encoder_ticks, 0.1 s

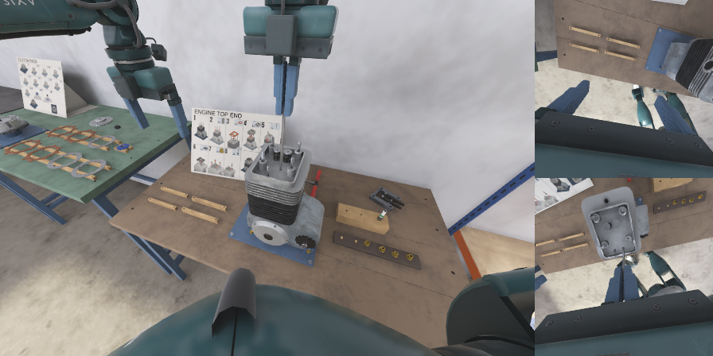R joints 135 24 -103 90 -49 97 91, 405 -77 466, 0 0 -100, -46 -89 0, 4. L joints 125 29 -116 76 -59 91 13, 525 183 386, 0 0 -100, -46 -89 0, 110. Torso joints 348. Base. Head -7 43. Camera 112 -11 582, 73 -9 -68, -13 -99 0
3586,2316,871,3069,1489,3148,3084,4,3473,2377,729,2911,1376,3083,2194,110,348,0,0,2048,1965,2536

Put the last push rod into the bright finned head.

3576,2314,867,3084,1482,3130,3094,0,3473,2377,729,2910,1376,3083,2194,110,348,0,0,2048,1967,2536
